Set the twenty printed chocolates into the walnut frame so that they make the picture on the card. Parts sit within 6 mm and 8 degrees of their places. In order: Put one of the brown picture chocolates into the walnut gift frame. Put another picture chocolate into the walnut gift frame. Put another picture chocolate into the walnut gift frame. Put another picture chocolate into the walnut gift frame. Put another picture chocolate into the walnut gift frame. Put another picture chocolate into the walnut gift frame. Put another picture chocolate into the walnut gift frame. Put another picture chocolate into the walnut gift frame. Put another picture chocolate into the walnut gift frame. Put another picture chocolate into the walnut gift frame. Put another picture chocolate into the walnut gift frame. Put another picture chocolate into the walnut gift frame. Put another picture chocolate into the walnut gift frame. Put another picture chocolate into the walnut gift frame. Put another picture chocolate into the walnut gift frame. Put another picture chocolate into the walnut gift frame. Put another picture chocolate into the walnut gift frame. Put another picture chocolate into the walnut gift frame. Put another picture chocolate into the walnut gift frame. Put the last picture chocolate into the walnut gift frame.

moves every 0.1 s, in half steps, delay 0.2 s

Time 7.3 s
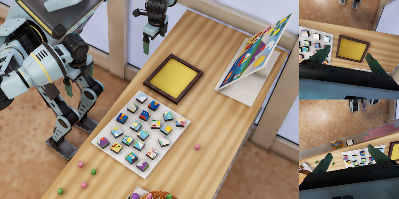C555 R448842509501600500555500583110e384805469 L519843565501600500556500583110e534802639

hold
B500499500
B501496500
B503491500
B504486500
B505482500
B506479500
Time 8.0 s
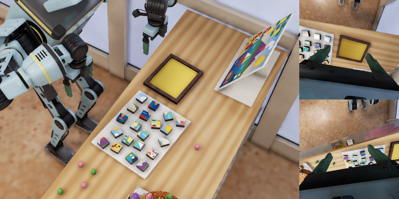C555 R447842508501600500555500583110e383805467 L518843563501600499556500583110e533802637

B507476499
B508472499
B509469500
B510467500
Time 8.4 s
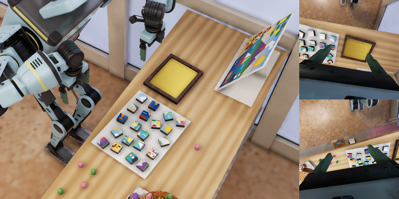C555 R444842499501600500556500583110e380805458 L515843554501600499556500583110e530802628

B510465500
B510464499
B511463499
B511462499
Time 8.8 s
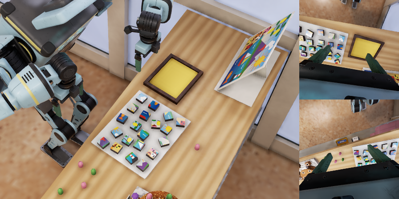C555 R439842484501600500556500583110e376805444 L511843540501600500556500583110e526802614

B511462500
B511463500
B510464500
B510466500
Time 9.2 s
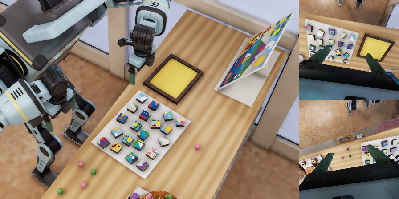C555 R434842468501600500556500583110e370805428 L505843523501600500556500583110e521802597

B509469499
B508471499
B508474500
B507477500
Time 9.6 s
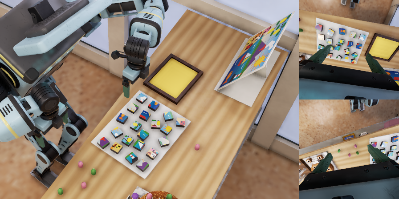C555 R429842453501600500556499583110e365805413 L500843508501600500556500583110e516802583

B505481500
B504485500
B503489500
B502493500
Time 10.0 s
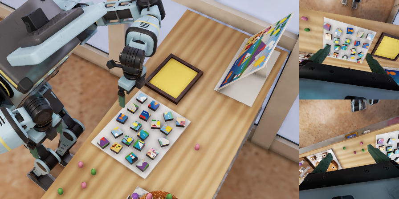C555 R425842443501600500556499583110e362805403 L497843498501600500556500583110e512802572

hold
hold
hold
hold
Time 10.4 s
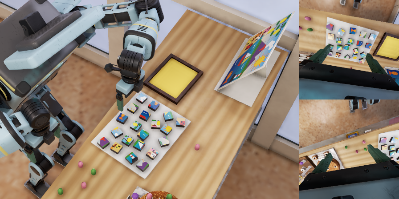C555 R424842439501600500556499583110e361805399 L496843494501600500556500583110e511802569

hold
hold
hold
hold
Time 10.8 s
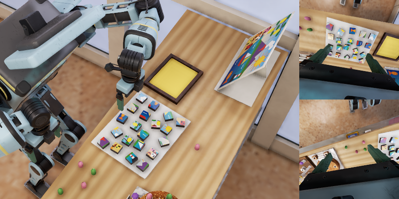C555 R424842440501600500556500583110e361805400 L496843495501600500556500583110e511802569

E510499
E535495
E569491
E599487
E616485
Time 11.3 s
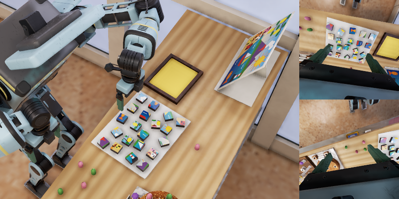C555 R424842440501600500556500583110e361805400 L496843495501600500556500583110e511802569

E615485
E595487
E561491
hold
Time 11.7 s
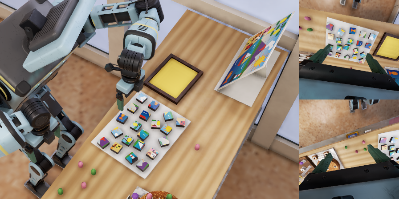C555 R424842440501600500556500583110e361805400 L496843495501600500556500583110e511802569

hold
hold
hold
hold
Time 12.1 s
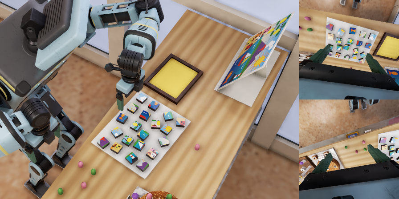C555 R424842440501600500556500583110e361805400 L496843495501600500556500583110e511802569

hold
L500508496500500500488
L498522492500500502476
L498546482
L498568472502500500487
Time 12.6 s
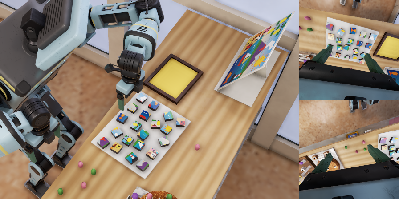C555 R424842440501600500556500583110e361805400 L496844494501600499556500583094e511802569

L496590464
L496600460500500500488e504544464
L496602460e500540462
L496594462498498500488e498542462
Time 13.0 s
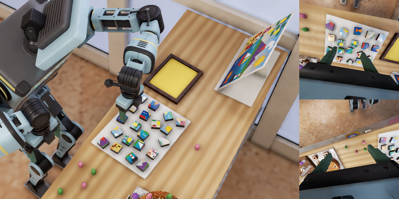C555 R424842440501600500556500583110e361805400 L495861488500600501556499583067e513809563

L496580466
L496564472498500500494
L498546480
L500532488
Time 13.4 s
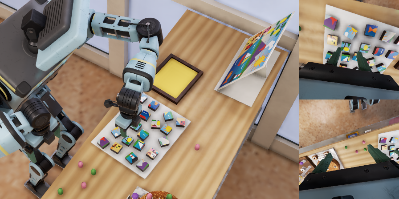C555 R424842440501600500556500583110e361806400 L495880480500600500556500583043e513818555

L498518494
L498508496
L500502498
hold
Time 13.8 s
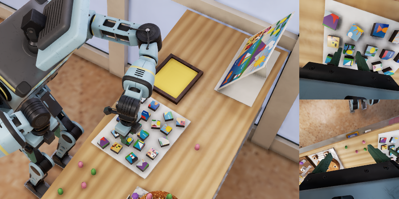C555 R424842440501600500556500583110e361806400 L494886477500600500556500583043e512823552

hold
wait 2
L502508500
L502516500
L502522500
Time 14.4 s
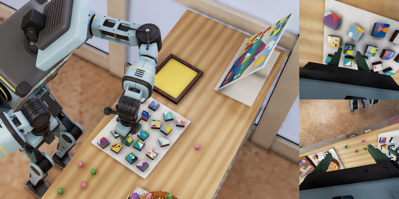C555 R424842440501600500556500583110e361806400 L494886477500600500556500583043e512823552

L500520500
L500514500
L500506500500500500489
hold
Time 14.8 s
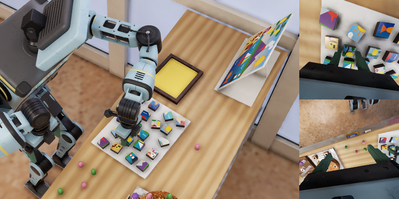C555 R424842440501600500556500583110e361806400 L495891477500600500556500583043e512825552

hold
hold
L500498500
L500490500
L502476502
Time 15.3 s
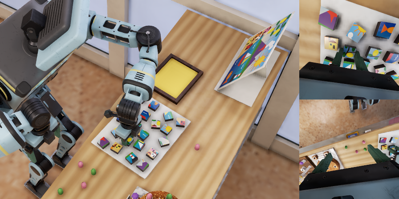C555 R424842440501600500556500583110e361806400 L495891477500600500556500583035e512826552

L514458516500498500500
L530448538500496500500
L552460566500486500500
L572480588500474500500e522482592
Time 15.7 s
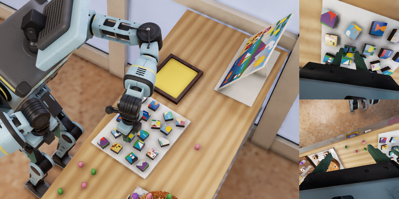C555 R424842440501600500556500583110e361806400 L497884480500600500555500583035e513823554

L580494598502462500500
L580498600502454500500
L578502600502450500500
L580500600500448500500
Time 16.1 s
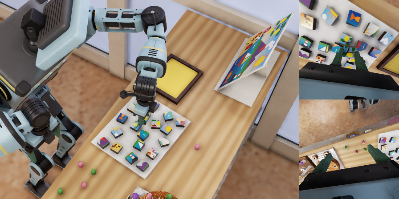C555 R424842440501600500556500583110e361805400 L512880499500600500535500594035e517819573

L582500600500448500500e494504594
L582500600502450500500e486504586
L580500598502450500500e484506578
L578500600502450500500e482508574
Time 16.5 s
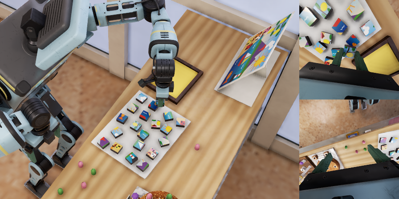C555 R424842440501600500556500583110e361805400 L529880521500600499497501600035e517821595

L580498600502448498500e482506562
L580500598500448498500e482506554
L576500592500450500500
L570500586500452500500
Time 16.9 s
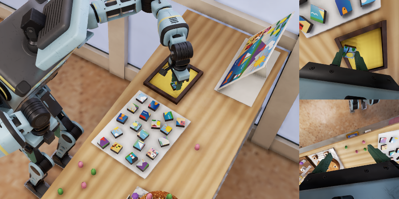C555 R424842440501600500556500583110e361805400 L546880543500600500459500591035e513823611

L560506574502454498500
L548508560502458498500
L534510544502468500500
L524510528500478500500
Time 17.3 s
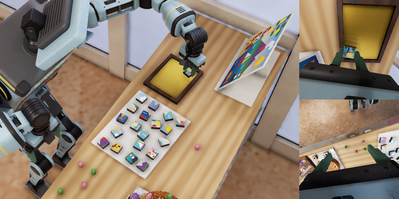C555 R424842440501600500556500583110e361805400 L560881561500600500429500571035e510825619

L514506514500488500500
L506502506500494498500
hold
L498500500500500500500
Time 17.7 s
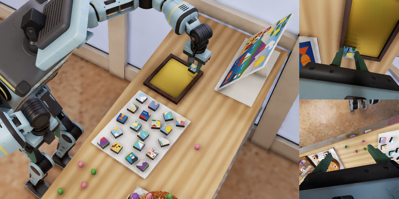C555 R424842440501600500556500583110e361805400 L565883567500600500420500560035e509826620

L500500500
hold
hold
hold
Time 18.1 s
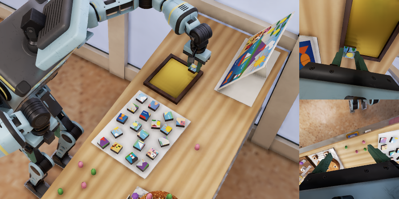C555 R424842440501600500556500583110e361805400 L565883567500600500419500559035e509826620

L500510502
L502518504500498500500
L502518504
L500512502
L500514500
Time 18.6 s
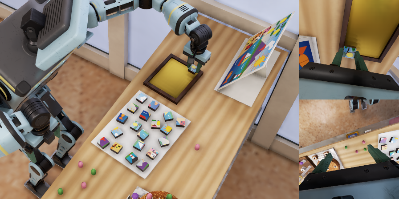C555 R424842440501600500556500583110e361805400 L565885567500600500419500559035e509827620

L500520500
L504520500
L508514500
L506508500
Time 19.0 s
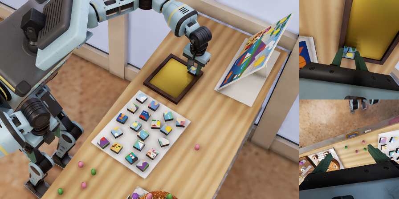C555 R424842440501600500556500583110e361805400 L565888568500600500419500559035e509828620

L502504502500500500510
L502502502500500500508
hold
hold
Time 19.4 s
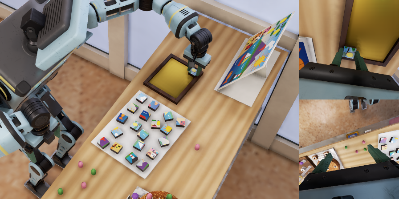C555 R424842440501600500556500583110e361805400 L566890568500600500419500559042e510828620

L498498498
L500488498
L498476496
L482464480e500482500
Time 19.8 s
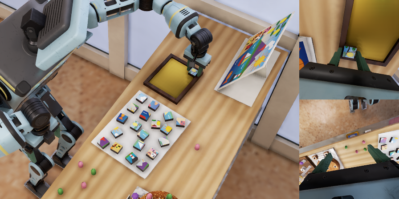C555 R424842440501600500556500583110e361805400 L566890568500600500419500559043e510828620

L462456456500504500500e502478496
L440466430500514500500e504484486
L424484410500522500500e510488474
L418496402500532500500e514490464
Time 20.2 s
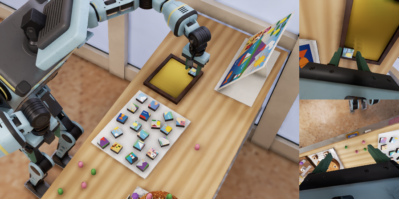C555 R424842440501600500556500583110e361805400 L562883563500600500420500560043e510825619

L418500402500540500500e518490452
L416500402500544500500e518490446
L416500402500546502500e518490438
L416500404500544502500e518494428
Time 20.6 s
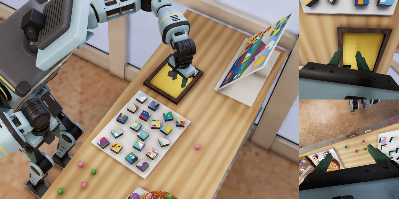C555 R424842440501600500556500583110e361805400 L545881542500600500435500576043e512823612

L416500402498544502500e514490424
L416500402498544502500
L418500402500544500500
L418502404500544500500
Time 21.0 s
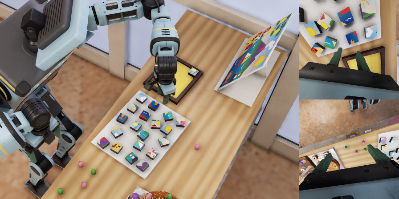C555 R424842440500600500556500583110e361805400 L527881521500600500465500594043e516821597

L418500402498544500500
L416500402498544500500e488496398
L418500404500544500500e480494396
L422500408500544500500e472498396
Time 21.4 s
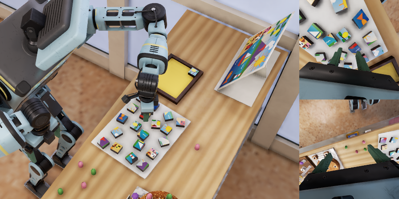C555 R424842440501600500556500583110e361805400 L509881499500600500498500600043e517820575

L426504414498544502500e470506408
L438510428498542502500e470508422
L452518444500536500500
L466518460498526500500
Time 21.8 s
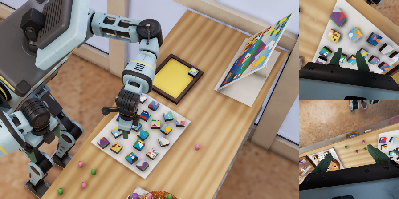C555 R424842440501600500556500583110e361805400 L492881478500600500531500595043e512820553

L478516476498520500500
L490512488
L496506494500504500500
L500504498
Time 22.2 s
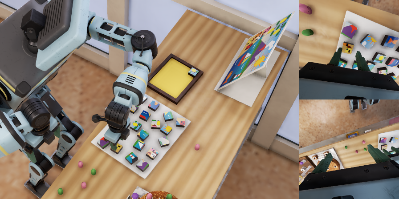C555 R424842440501600500556500583110e361806400 L484885469500600500551500586043e507823542

hold
hold
hold
hold
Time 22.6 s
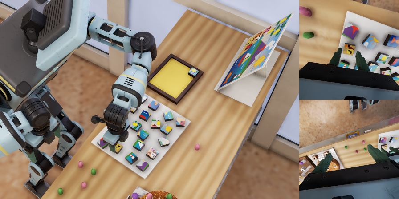C555 R424842440501600500556500583110e361806400 L484886468500600500553500585043e507823541

L500508500500502500500
L502516500
L500520502
L500520502
L500514500
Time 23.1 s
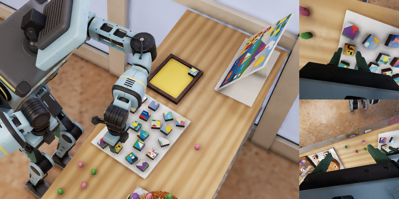C555 R424842440501600500556500583110e361806400 L484889468500600500553500585043e507824541

L500506498500500500488
L500502500
hold
hold
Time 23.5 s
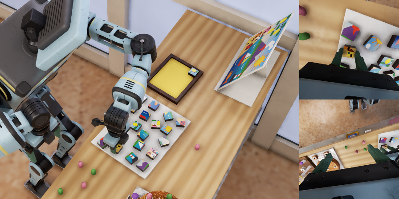C555 R424842440501600500556500583110e361806400 L484891468500600500553500585036e507826541

L500500500
L500490500
L502476504
L512458520500498500500
L524450544500492500500
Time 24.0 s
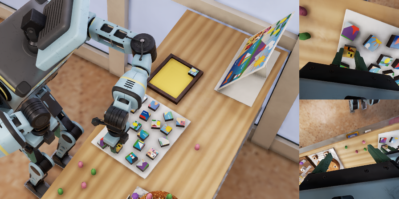C555 R424842440501600500556500583110e361806400 L484889468500600500553500585035e507826541

L542462576500474500500
L556482602500454500500e538478604
L560494614500432500500
L560498616502416500500
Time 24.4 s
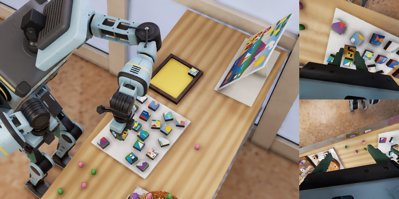C555 R424842440501600500556499583110e361806400 L491881481500600500541500591035e512821551

L560502616502410502500
L562500614502410500500e507498626
L562500614502410500500e497498622
L562500614502408500500e487502620
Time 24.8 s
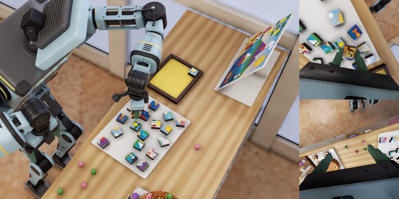C555 R424842440501600500556499583110e361805400 L504881506500600499480501598035e517819579

L562498614502408500500
L560500614502408500500
L562498614502410498500
L562500614502410500500e458516600
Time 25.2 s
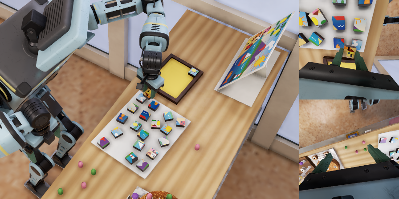C555 R424842440501600500556499583110e361806400 L517881532500600500422500562035e514820605

L560500614502408500500
L560500612502408498500
L558504608502410500500
L554502600500412500500
